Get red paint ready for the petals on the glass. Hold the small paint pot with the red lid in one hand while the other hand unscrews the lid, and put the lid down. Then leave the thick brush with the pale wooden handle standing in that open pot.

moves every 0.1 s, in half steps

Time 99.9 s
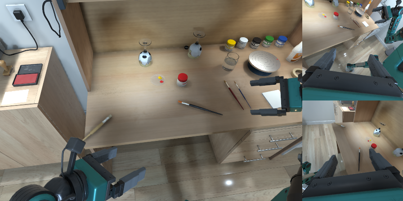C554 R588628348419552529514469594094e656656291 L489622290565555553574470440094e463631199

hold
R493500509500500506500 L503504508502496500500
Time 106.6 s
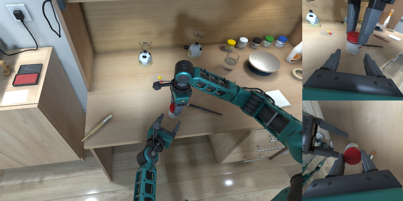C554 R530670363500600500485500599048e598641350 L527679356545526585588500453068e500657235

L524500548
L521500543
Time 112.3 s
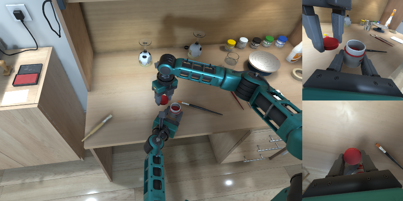C554 R516678379501600499589500546048e588623355 L531679366545526585588500453050e509652246

R464578553502542502500
R477572538502530500500
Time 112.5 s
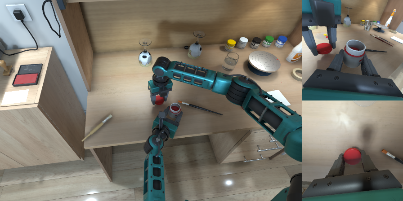C554 R513686384500600499594500533048e580626353 L531679366545526585588500453050e509652246

R487554521502518500500
R497534508
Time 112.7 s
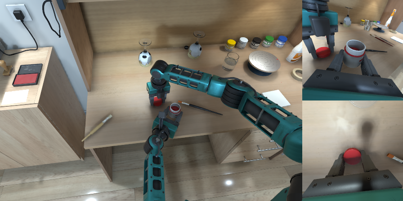C554 R512691386500600499596500528048e576628351 L531679366545526585588500453050e509652246

R500518502502502502500
R500508502
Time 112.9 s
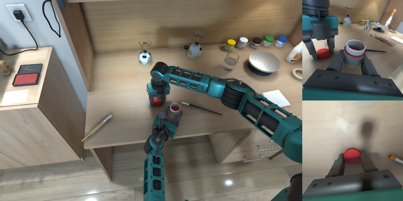C554 R512693386500600500596500527048e576629350 L531679366545526585588500453050e509652246

hold
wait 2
R500502500500500500514
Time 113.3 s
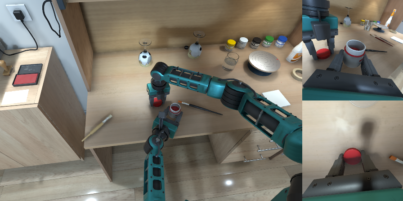C554 R512693386500600500596500527048e576629350 L531679366545526585588500453050e509652246

hold
hold
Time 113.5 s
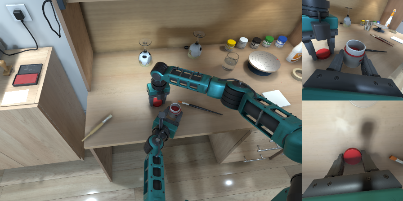C554 R512693386500600500596500527055e576629350 L531679366545526585588500453050e509652246

hold
hold
hold
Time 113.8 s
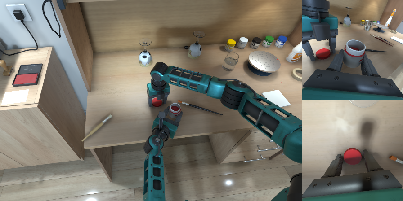C554 R512693386500600500596500527062e576629350 L531679366545526585588500453050e509652246

R500494500
R500484500
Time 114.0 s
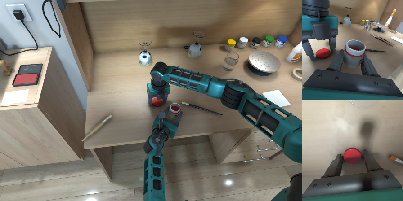C554 R512692386500600500596500527062e576629350 L531679366545526585588500453050e509652246

R504466496500494500500e513482511
R507446489502486500500
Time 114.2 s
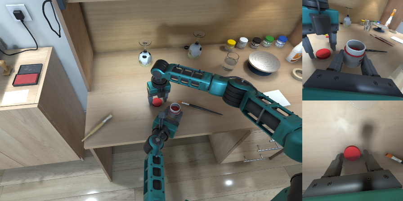C554 R512687385500600501595500531062e577627351 L531679366545526585588500453050e509652246

R515426481504472502500
R526412468506456502500
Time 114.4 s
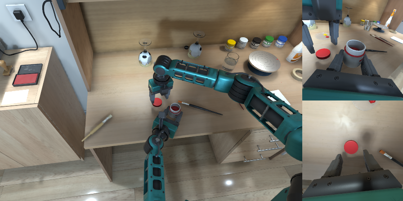C554 R514679383499600503590500543062e582624354 L531679366545526585588500453050e509652246

R535408455508448503500
R540410447513450509500
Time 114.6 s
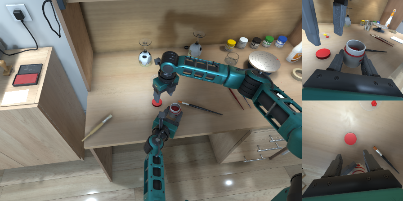C554 R519668377496600507580499560062e590621356 L531679366545526585588500453050e509652246

R544428443517466513500
R546454441519490517500
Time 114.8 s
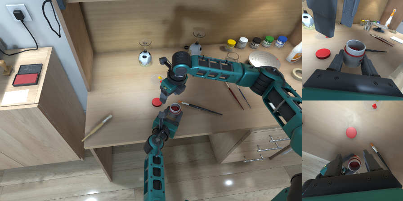C554 R524661371489599513574499567062e600619358 L531679366545526585588500453050e509652246

R542480445521512518500
R537502453519528519500
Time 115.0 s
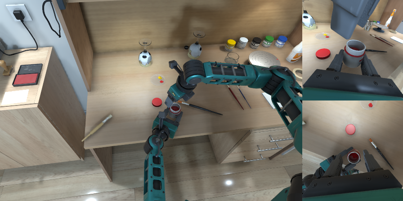C554 R528660365483596523578499562062e609618358 L531679366545526585588500453050e509652246

R526510468513528515500
R511508487506514506500
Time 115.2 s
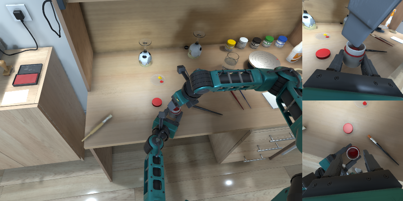C554 R531661362481594529584500554062e613618357 L531679366545526585588500453050e509652246

R502502498
hold
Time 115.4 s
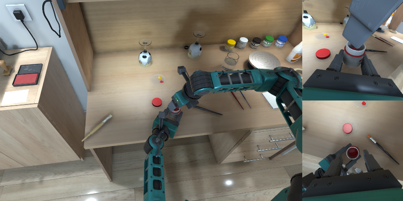C554 R531661362482594529584500554062e613619357 L531679366545526585588500453050e509652246

R500500500
R498506500
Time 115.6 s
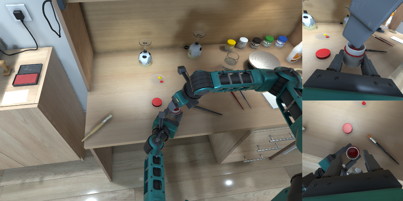C554 R531661362482594529584500554062e613618357 L531679366545526585588500453050e509652246

R498516502
R498526504500502500500
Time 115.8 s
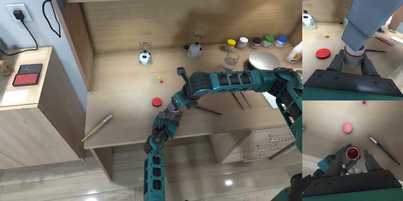C554 R530663363482594529584500554062e613619357 L531679366545526585588500453050e509652246

R498534506
R496534504500500500500
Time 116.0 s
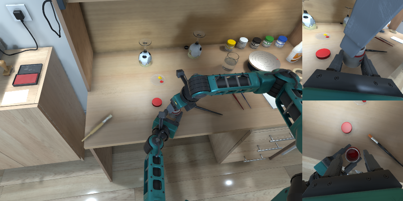C554 R530667363482594529585500553062e613620357 L531679366545526585588500453050e509652246

R496528504
R498516502
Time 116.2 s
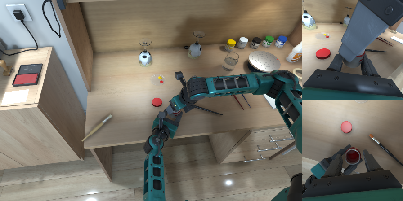C554 R530670364482594529584500554062e613621357 L531679366545526585588500453050e509652246

hold
hold
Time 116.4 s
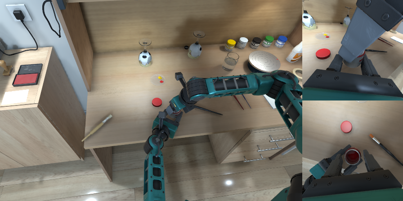C554 R530670364482594529584500554062e613622356 L531679366545526585588500453050e509652246

R500500500500500500475
hold
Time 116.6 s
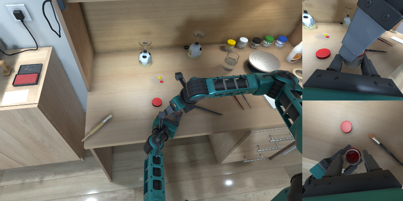C554 R530670364482594529584500554055e613622356 L531679366545526585588500453050e509652246

hold
hold
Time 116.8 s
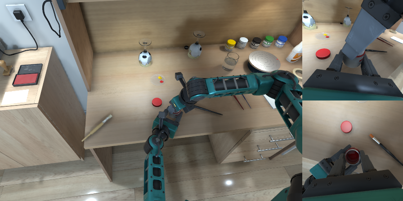C554 R530670364482594529584500554043e613622356 L531679366545526585588500453050e509652246

hold
hold
R500500500500500500492
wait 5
L500500500500500500512
hold
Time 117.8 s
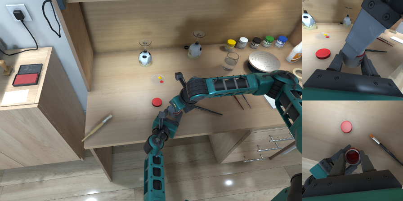C554 R530670364482594529584500554042e613622356 L531679366545526585588500453050e509652246

hold
hold
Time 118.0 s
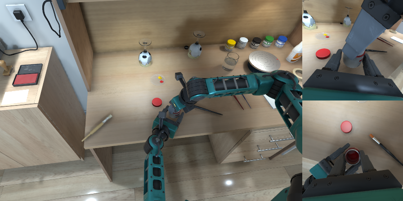C554 R530670364482594529584500554042e613622356 L531679366545526585588500453062e509652246

hold
hold
R500494500 L498500494
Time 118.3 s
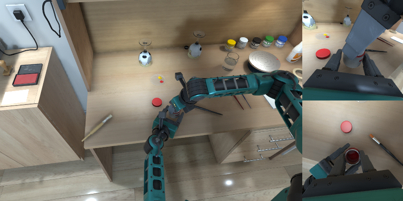C554 R530670364482594529584500554042e613622356 L531679366545526585588500453062e509652246

R500486502e502486504 L493500486
R505478514e506482504 L484500473
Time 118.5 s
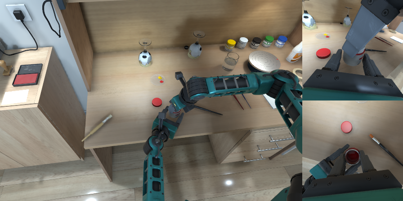C554 R530669364482594529584500554042e613620357 L530679364545526585588500453062e508653245

R508472533500502500500 L475496456
R516476561500504500500 L464488440500498498500
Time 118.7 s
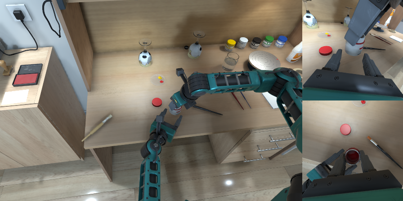C554 R531666367482594529585500553042e614619357 L528679360545526585588500453062e503655240

R523488591500504500500 L453476431498496496500
R528502608500504500500 L444462424494494496500
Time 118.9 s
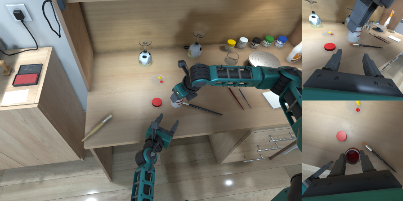C554 R533665377483594529585500552042e616617357 L523676352544526586589499455062e495656232

R530512614502504500500 L438452418492492497500e414480418
R532522614502504500500 L434448417488488497500e422472415
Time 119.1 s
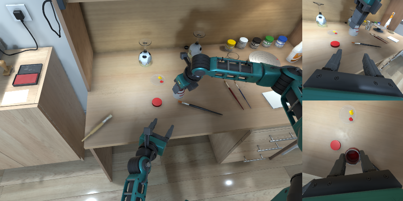C554 R536666390483594529586500551042e617617357 L516671343541529586591496458062e485654222

R532532612 L430446417486484501500e434468419
R530538604502502502500 L430446417484482505500
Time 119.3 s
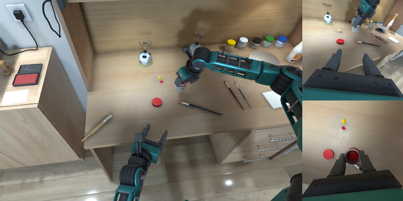C554 R540669402483594529587500550042e617617357 L508665334536533587593494464062e477651213

R527542594 L430444417482478507500
R521542573502502500500 L430442417482474507532
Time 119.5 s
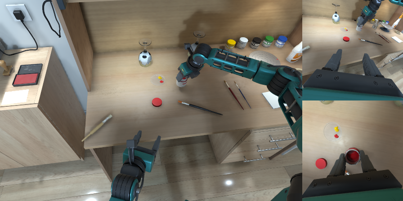C554 R543674413483594530587500549042e615619357 L501659324528540587596495472062e473647204

R511540543 L430442421485470509500
R503534518 L439448430487470509500
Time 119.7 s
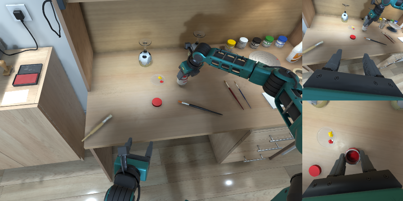C554 R545678418483594530588500548042e612621357 L493653315517546587598496483062e470645197

R500526504 L452458445491474509500
R500514500500500500500 L470472468496482506500
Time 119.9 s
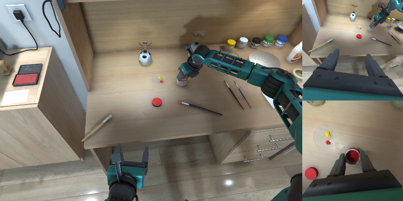C554 R545681419483594530587500548042e611622357 L488648308506550587600499493081e469643192

L485486489
R500502500
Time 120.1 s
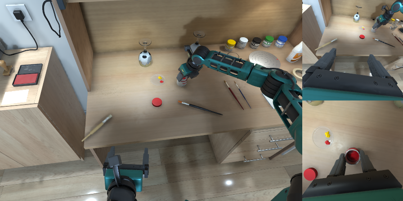C554 R545682419483594530588500548042e611622357 L487647307503550587600500497094e469642191

L498500500
hold
R500500498500500500517
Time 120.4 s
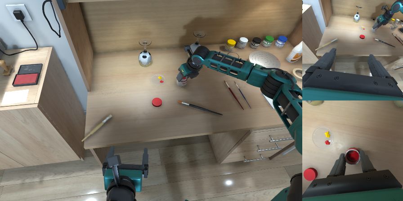C554 R545682419483594530588500548042e611622357 L486647307503550587600500497094e469642191

hold
R500500500
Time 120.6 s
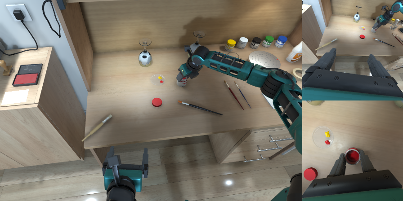C554 R545682419483594530588500548042e611622357 L486647307503550587600500496094e469642191

hold
hold
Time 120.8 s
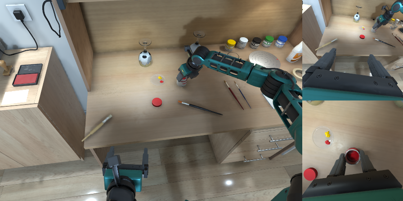C554 R545682419483594530588500548043e611622357 L486647307503550587600500496094e469642191

hold
hold
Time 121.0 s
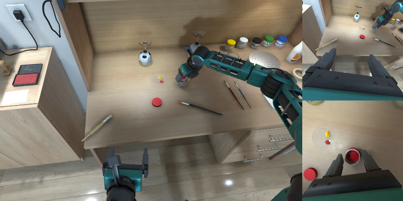C554 R545682419483594530588500548059e611622357 L486647307503550587600500496094e469642191

hold
R500494500
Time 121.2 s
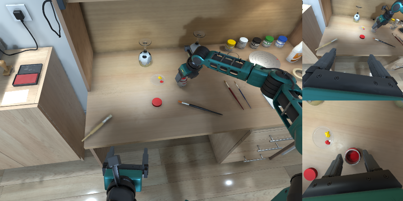C554 R545682419483594530588500548059e611622357 L486647307503550587600500496094e469642191

R502486498
R500470494498504502500
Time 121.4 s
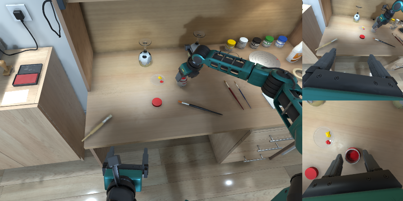C554 R545680419484594530588500548059e612621357 L486647307503550587600500496094e469642191

R493452490496510504500
R479436487493528509500
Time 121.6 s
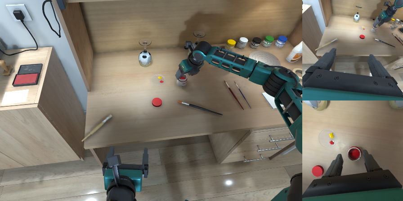C554 R544674417483594529590503542059e612620357 L486647307503550587600500496094e469642191

R459428483487554513500
R440426478481574519489
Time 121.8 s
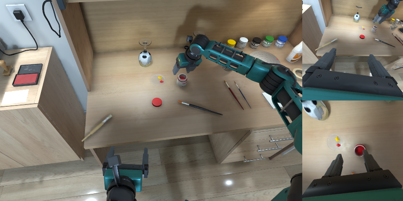C554 R538666415484595528598511519059e609618358 L486647307503550587600500496094e469642191

R430430473478588524500e436482507
R428438469476596524500
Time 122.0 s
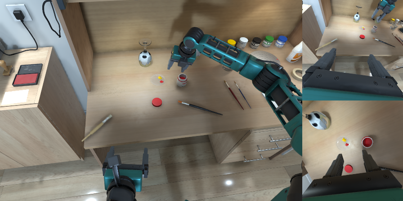C554 R531658412484596525597520484051e602617358 L486647307503550587600500496094e469642191

R427446465476598524500
R427458461476598524500
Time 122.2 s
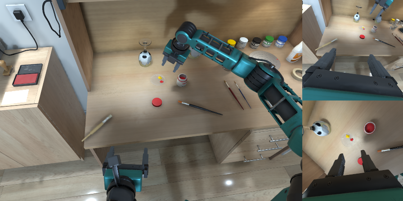C554 R522652408484596522581525448048e594615358 L486647307503550587600500496094e469642191

R429466459474600524500
R431472457474600522500
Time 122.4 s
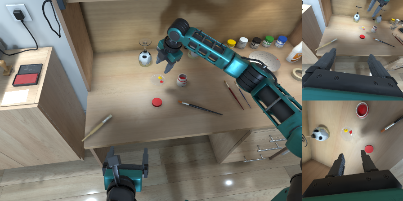C554 R515649403483597518553524419048e587614357 L486647307503550587600500496094e469642191

R431480455474598522500
R428484453472598522500
